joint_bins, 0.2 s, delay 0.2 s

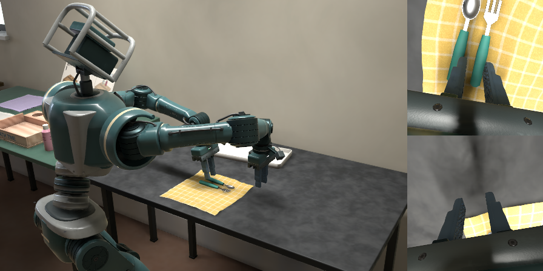R joints 102 50 -119 89 -81 70 -66, 501 -305 843, 0 1 -100, -98 -21 -1, 30. L joints 83 2 -97 83 -97 71 5, 428 -111 829, 5 -18 -98, -98 -21 -1, 24. Torso joints 340. Base. Camera -573 -1292 1620, 59 71 -38, 76 -65 -3

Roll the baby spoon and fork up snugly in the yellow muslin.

124 113 129 119 137 123 131 69 129 138 127 123 132 132 113 71 127 128 128 128
